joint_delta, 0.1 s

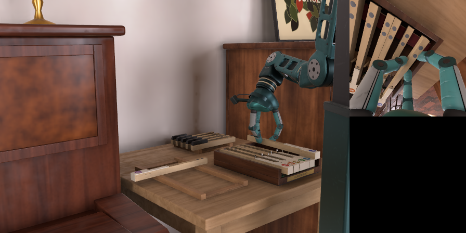R joints -9 4 94 39 -110 76, 366 113 78, 3 0 -100, 54 -84 2, 28, tips 0 -9 152, 25 14 152, -25 14 152. Torso joints 811. Base. Camera -845 481 371, 98 -7 -17, -8 -100 -2

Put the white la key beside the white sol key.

R503494495499513486485t500513493i492496497m506496498 B500500500
